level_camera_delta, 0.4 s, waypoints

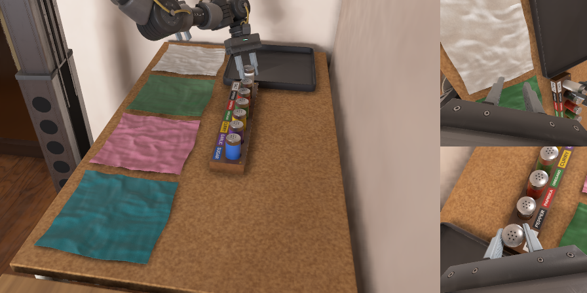R 96 589 1172, 22 87 -45, -90 0 -44, 39. L -132 543 1376, 34 94 -6, 72 -30 -63, 40. Base. Camera 677, 0 61 80, 100 0 0

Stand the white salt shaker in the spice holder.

R500511500500500500495 B500500500
